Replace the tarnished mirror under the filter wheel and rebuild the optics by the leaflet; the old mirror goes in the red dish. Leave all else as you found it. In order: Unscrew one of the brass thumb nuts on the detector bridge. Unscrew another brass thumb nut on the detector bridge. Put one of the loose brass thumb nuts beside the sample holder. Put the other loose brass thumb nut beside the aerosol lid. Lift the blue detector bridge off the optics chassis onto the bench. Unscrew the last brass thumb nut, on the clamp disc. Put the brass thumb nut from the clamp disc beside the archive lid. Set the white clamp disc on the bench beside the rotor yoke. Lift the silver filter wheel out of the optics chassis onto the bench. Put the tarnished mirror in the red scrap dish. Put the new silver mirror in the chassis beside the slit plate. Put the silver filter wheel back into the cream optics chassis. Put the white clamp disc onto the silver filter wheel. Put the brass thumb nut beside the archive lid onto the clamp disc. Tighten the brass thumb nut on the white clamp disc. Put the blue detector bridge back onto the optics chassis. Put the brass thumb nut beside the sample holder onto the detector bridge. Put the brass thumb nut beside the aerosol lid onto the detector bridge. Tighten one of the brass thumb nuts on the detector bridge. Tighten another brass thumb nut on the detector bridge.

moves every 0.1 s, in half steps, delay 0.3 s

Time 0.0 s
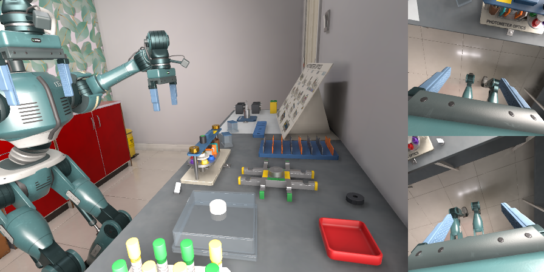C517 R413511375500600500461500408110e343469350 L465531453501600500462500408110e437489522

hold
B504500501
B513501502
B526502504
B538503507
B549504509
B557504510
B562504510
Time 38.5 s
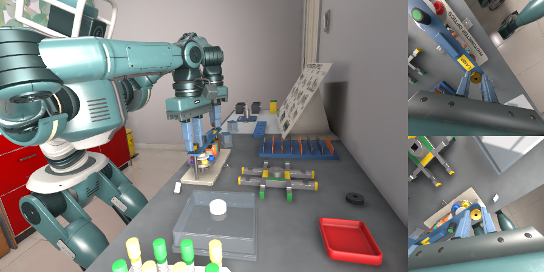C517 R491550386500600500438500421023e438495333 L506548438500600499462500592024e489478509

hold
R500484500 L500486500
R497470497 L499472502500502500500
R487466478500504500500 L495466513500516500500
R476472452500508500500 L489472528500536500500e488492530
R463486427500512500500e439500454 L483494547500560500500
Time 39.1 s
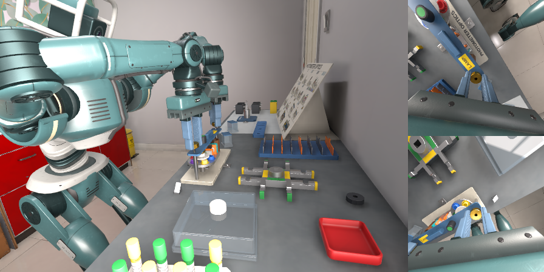C517 R490546386500600500439500421023e437494333 L506544438500600499463501593024e489477510

R454500412500514500500e425510446 L478514560500578500500
R450510404500514500500e418516447 L478532560500590500500
R450510404499514502500 L481542553500588500500
R451510403499514502500 L483556543502560501500
R451510403498514499500 L486568535502530501500
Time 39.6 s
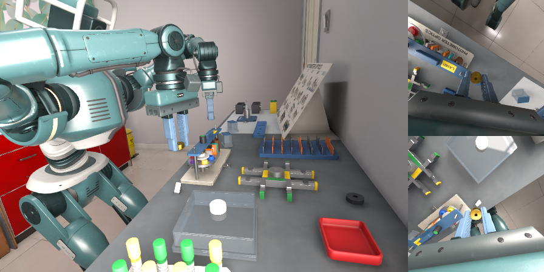C517 R480544367500600501431501428023e420496321 L502545450500600499518501598024e487480523

R450510404498514499500 L491576522
R450508404500516500500 L496576509
R452510405499516502500 L499560502
R454518406499516502500 L500542500
R458538416500514500500 L500526500e503504497
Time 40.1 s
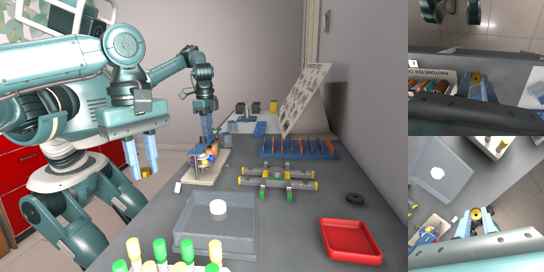C517 R466546341500600500422501438023e398504313 L499563458500600500546500589024e489490530

R466562430500510500500 L500518500
R479580455498506499500 L500508500
R491584479
R496570494
R498550499500500500500
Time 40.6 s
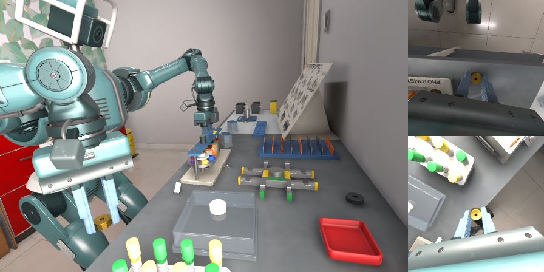C517 R456562321500600500415500447023e382512311 L499571458500600500546500589024e490492528

R500532500e499498502
R502522501
R502510501
hold
hold
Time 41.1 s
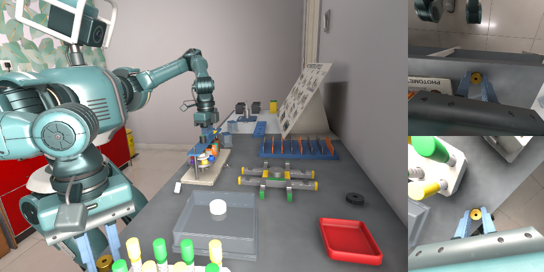C517 R456572320500600500415500447023e381513311 L499571458500600500546500589024e490492528

hold
hold
R500500500500500500513 L500500500498500499512
hold
L500500500500500500500
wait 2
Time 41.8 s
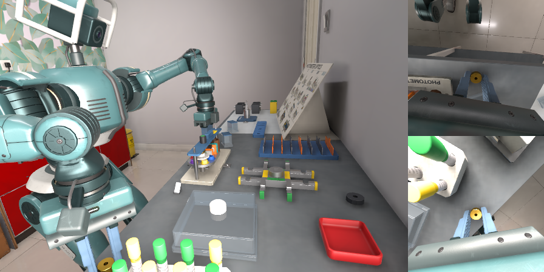C517 R456573320500600500415500447036e381513311 L499571458500600500546500589036e490492529

hold
R500484500 L500486500
R500466500 L500470500
R499442502 L501446498
R499424504 L501428496
R501410518 L500418483
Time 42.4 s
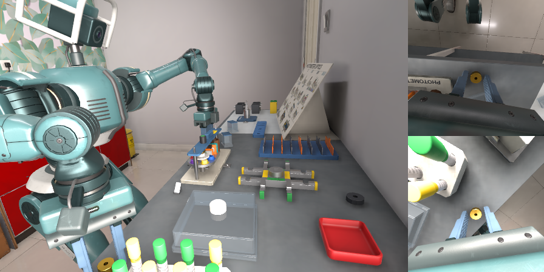C517 R456569320500600500415500447036e381513311 L499568458500600500546500589036e489491529

R505410536 L499422470500506500494
R508424561 L500440457500534500500e503470460
R509442579 L500460446500564500500
R509458584e539466505 L501476429500586500500
R509470579 L502484415500594500500
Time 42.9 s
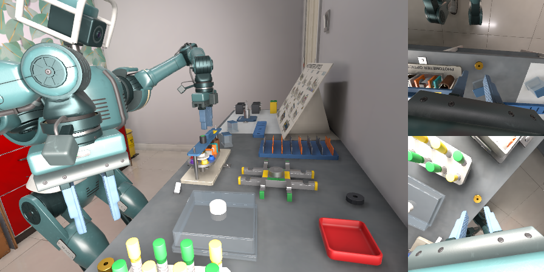C517 R457548328500600500415500447036e385508311 L499549452500600500554500584030e488484526

R508480561 L500488403500598500500
R505488541 L500492399500596500500
R503494520 L500492405497590501500
L501494416497580501500e506510421
L500498442498558499500
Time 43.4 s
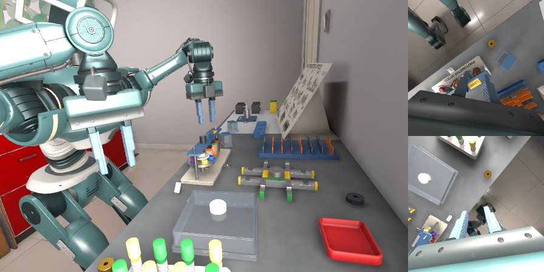C517 R459540346500600500415500447036e394502313 L499544429500600501599500516030e494485504

L500502463500536500500
L500502483500516500500
L500500494498506499500
L500500500
hold
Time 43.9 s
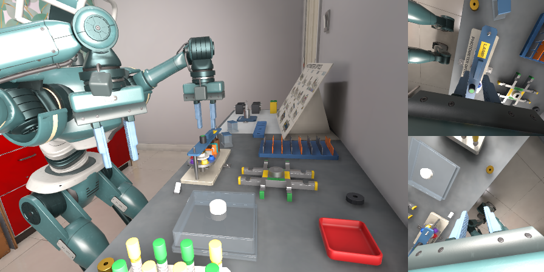C517 R459539347500600500415500447036e394502313 L499543415500600501595501470030e495487490

hold
L500500500
L500508500
L500522500
L501530503
L501530503
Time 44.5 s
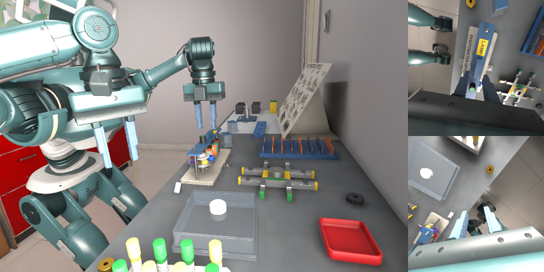C517 R459539347500600500415500447036e394502313 L499544415500600500595500469030e495487490

L500520500
L500510500
hold
L500500500
L500498500500500500470
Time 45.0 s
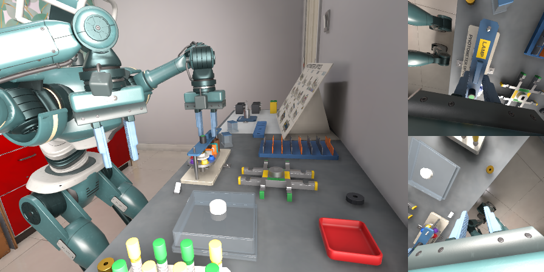C517 R459539347500600500415500447036e394502313 L499550415500600500595500469030e496490490

hold
hold
L500500500
hold
hold
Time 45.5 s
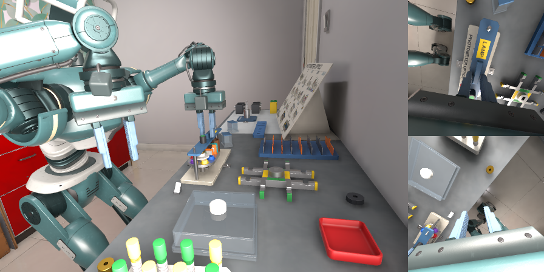C517 R459539347500600500415500447036e394502313 L499550415500600500595500469012e496490490

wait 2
L500490500
L500480500
L500470500
L500470500
L501478498
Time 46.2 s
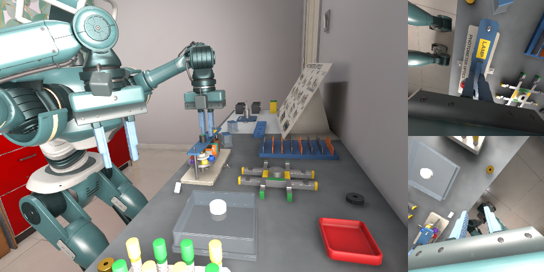C517 R459539347500600500415500447036e394502313 L499547415500600500595500469011e495489490

hold
hold
hold
L512498507
L528496516
L551494529
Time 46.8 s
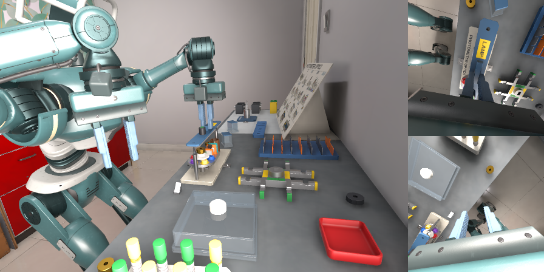C517 R459539347500600500415500447036e394502313 L499543415500600500595500469011e495487490

L569492539
L583490546
L590492549
L590502549
L580518543
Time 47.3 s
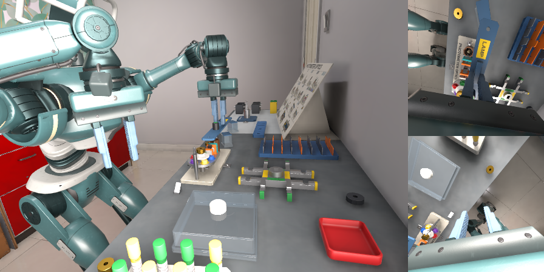C517 R459539347500600500415500447036e394502313 L513541423500600499595500469011e496489496

L549554528e508520507
L517586511e510532506
L502598501501500498500
L498592499
L498572499
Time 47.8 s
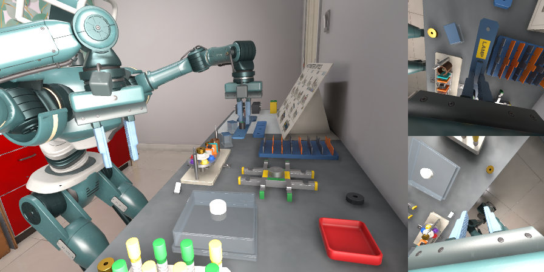C517 R459539347500600500415500447036e394501313 L530551432500600500595500469011e498496500

L498548499
L500530500
L500520500
L500510500
hold
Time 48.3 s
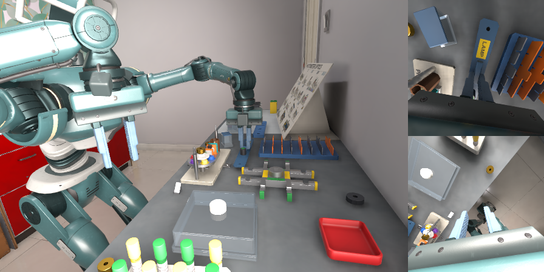C517 R459539347500600500415500447036e394502313 L530569431500600500595500469011e500504500

hold
hold
L500502500502500501519
hold
hold
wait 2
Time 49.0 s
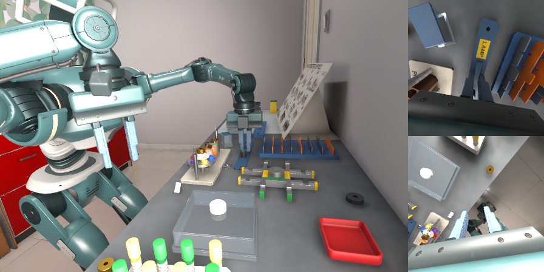C517 R459540347500600500415500447036e394502313 L530570431500600500595500469021e500504499

L500498500
hold
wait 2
R508500512500524500500 L500486500
R516502524500550500500 L500468500
R523504535500576500500 L499444502
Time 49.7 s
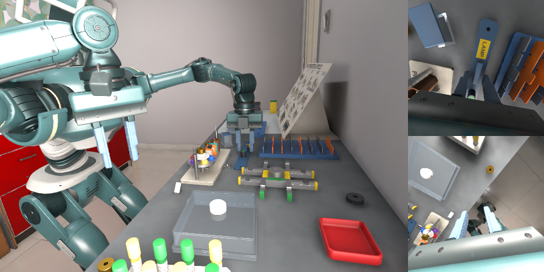C517 R459539347500600500414500449036e394501313 L530569431500600500595500469030e500504499

R528506542502594501500e540476512 L497424507
R531506545502602501500e545472516 L490414524
R531504547500602500500e545472518 L482418545
R531506547500602500500e546474521 L471438566
R531504547500604500500 L464458583
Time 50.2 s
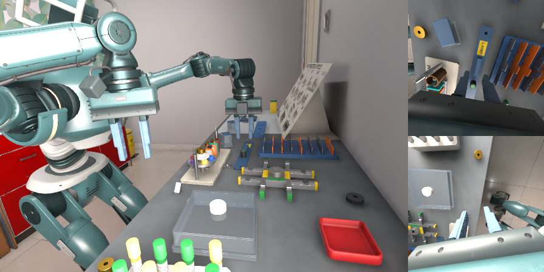C517 R466541356500600500401500514036e404497315 L529554434500600500595500469030e498497502

R531504547500604500500 L460476594
R531506547502604501500 L458482598e465494598
R531506547502602501500 L459486596e460500594
R531504545501602498500 L459488596e454506592
R531506545500604500500 L458488598
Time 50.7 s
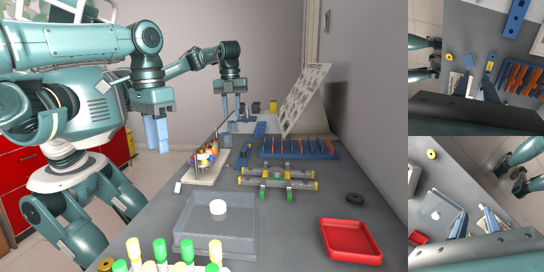C517 R475542370499600500462500592036e416490321 L519542458501600500595499469030e491492525

R531506547500604500500e539472537 L459486596
R531506547500604500500e537470541 L463486586
R531504545500604500500e537472543 L466488579
R531506545500604500500e537474543 L475492561
R533506548500604500500e535474547 L484494539
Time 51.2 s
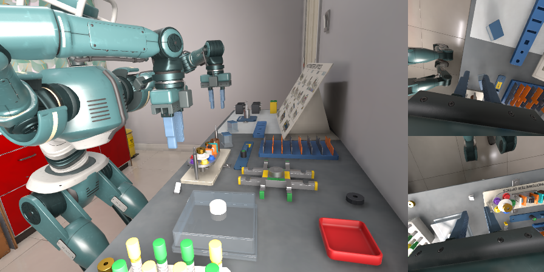C517 R483544382500600500553500585036e427483331 L508539483501600500595499469030e478496548

R531506547500604500500 L493498519
R528506542500600500500
R524510536500590500500
R519514527500572500500
R512522518500542500500
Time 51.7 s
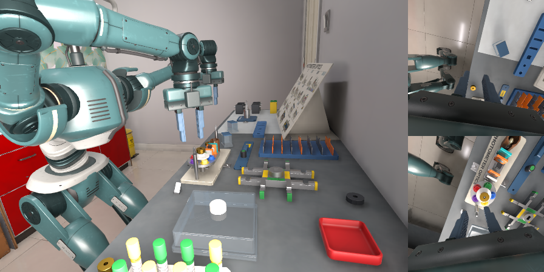C517 R491545393500600500599500516036e436477343 L505538490500600500595500469030e472499555

R506528511
R503520503
hold
R500500500
hold
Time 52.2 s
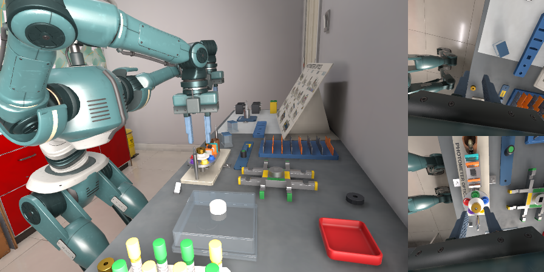C517 R494550397500600500598500482036e441476348 L506538490500600501595500469030e472499555

R500502500500502500500
R500506500500512500500
R499512502500520500500
R499518502500518500500
R499522502500514500500
R500524500
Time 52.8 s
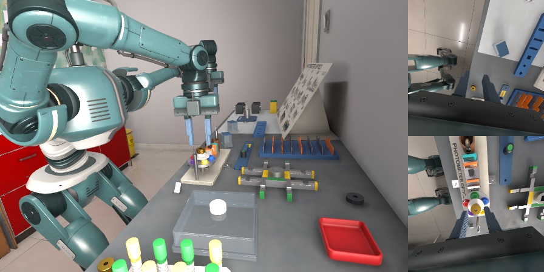C517 R494552398500600500597500475036e441476348 L506538490500600501595500469030e472499555

R500520500
hold
R500502500
hold
R501500498500500500464
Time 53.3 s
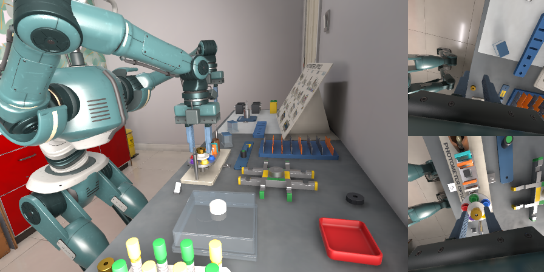C517 R494557398500600500595500469036e442478349 L506538490500600501595500469030e472499555

hold
hold
hold
hold
hold
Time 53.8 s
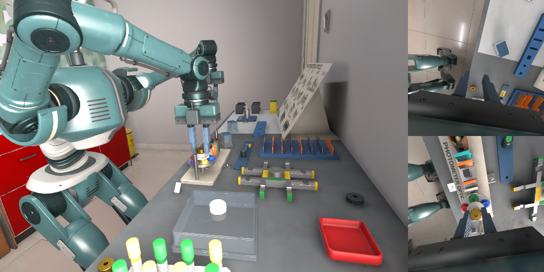C517 R494557398500600500595500469024e442478349 L506538490500600501595500469030e472499555

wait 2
R500500500500458500500
R500500500500414500500
R500500500501392498500
R500500500501392498500e503518488
R500500500501390498500
R502500501501392498500
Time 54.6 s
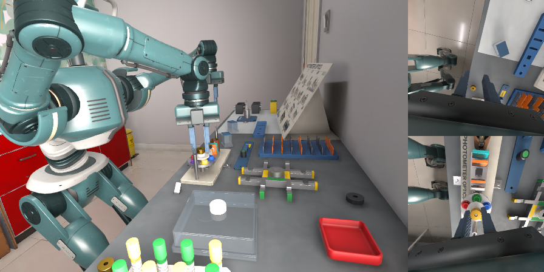C517 R494557398500600500596500528023e443482346 L506538490500600500595500469030e472499555

R502500501501394498500
R502500501501394498500
R502500501501392498500
R502500501501392498500e503516493
R502500501501392498500
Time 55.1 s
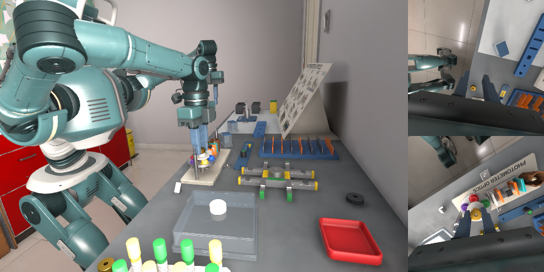C517 R494557398500600500530500595023e444487344 L506538490500600500595500469030e472499555

R502500501501392498500
R502500501501392498500
R502500501501394498500
R501500503501394498500e501512496
R501498503501394498500
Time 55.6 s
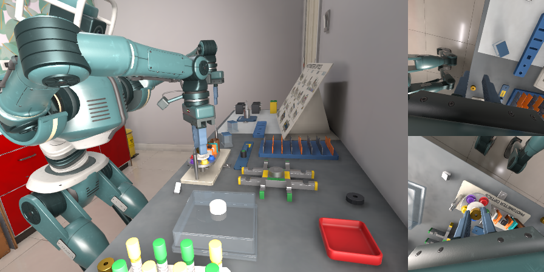C517 R494557398500600500445500583023e445492342 L506538490500600501595500469030e472499555

R501498503501392498500
R501498503501390498500
R501498503500392500500e503510499
R501498503500394500500
R501498503501392498500
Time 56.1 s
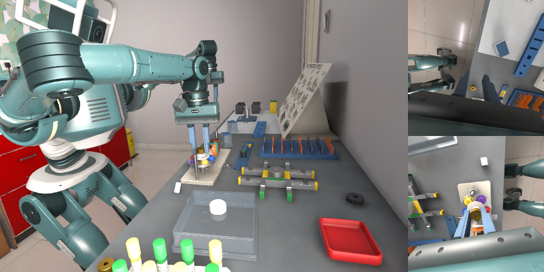C517 R494557398500600500400500500023e446496341 L506538490500600501595500469030e472499555

R501498503500394500500
R501498503500392500500e501508498
R501498503501394498500
R501498503500394500500
R501498503500392500500
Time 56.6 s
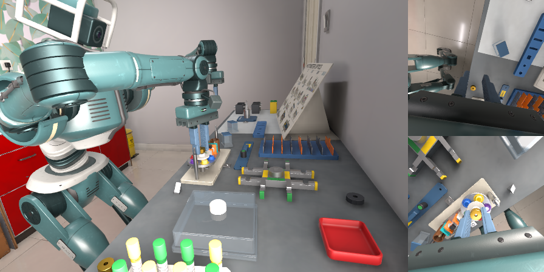C517 R494557398500600500453500412023e446500340 L506538490500600501595500469030e472499555

R502498501501390498500e501508498
R502498501500398500510
R502498501500436500509
hold
hold
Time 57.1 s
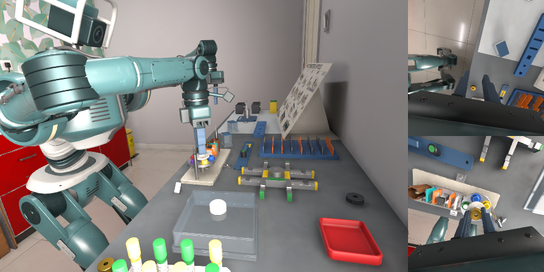C517 R494556398500600500537500407029e447502340 L506538490500600500595500469030e472499555

R497502501500508500500
R498502499500544500500
R500500500500584500500
R500500500500606500500e497486501
R500500500500610500500
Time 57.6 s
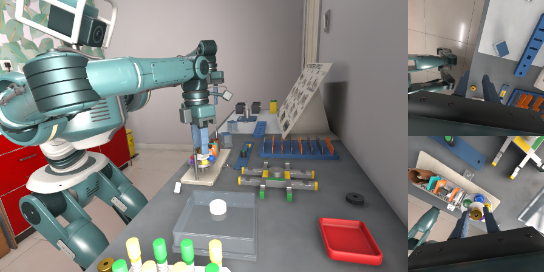C517 R494557398500600500535500406032e447503340 L506538490500600501595500469030e472499555

R500500500502610501500
R500500500502610501500
R500500500500610500500e496484500
R500500500500608500500
R499500502500608500500
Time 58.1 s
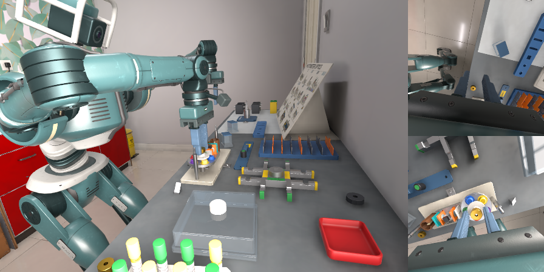C517 R494557398500600500440500420032e446500340 L506538490500600501595500469030e472499555

R500500500500610500500
R500498500500610500500e497482503
R500500500502610501500
R500500500502610501500
R500500500500608500500
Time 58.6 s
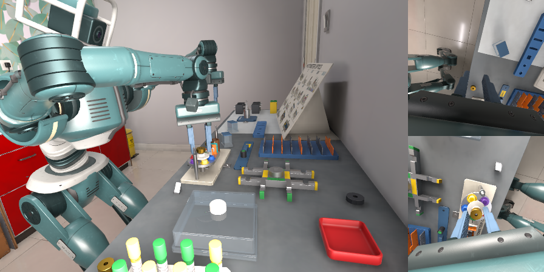C517 R494556398500600500400500506032e446496341 L506538490500600501595500469030e472499555

R500500500500608500500e497480507
R500500500500608500500
R500500500500610500500
R500500500502610501500
R500500500502608501500
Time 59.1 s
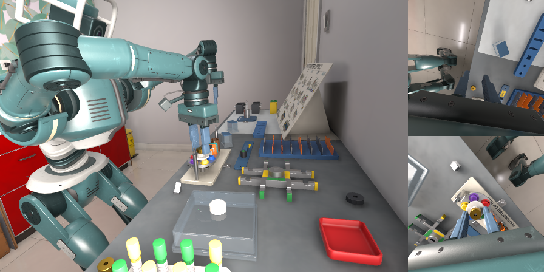C517 R494556398501600500461500592032e445491342 L506538490500600501595500469030e472499555

R500500500499610502500e496476509
R500500500499610502500
R500500500500608500500
R500500500500610500500
R500500500500610500500
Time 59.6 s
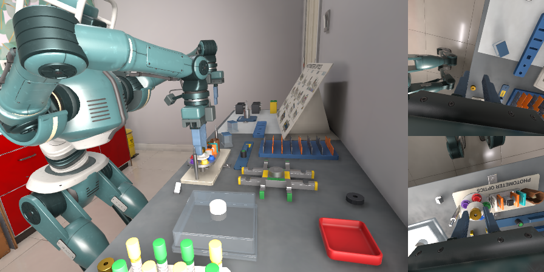C517 R494556398500600500556500583032e444486344 L506538490500600500595500469030e472499555

R500500500500610500500e494474515
R500500500500608500500
R500500500502608501500
R500500500502602501500
R500500500500566500500
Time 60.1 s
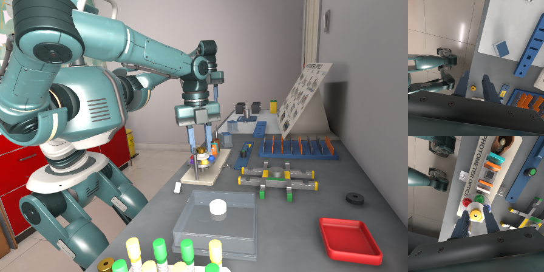C517 R494556398501600500600499506032e443480347 L506538490500600501595500469030e472499555

hold
hold
hold
R500500500500500500468
hold
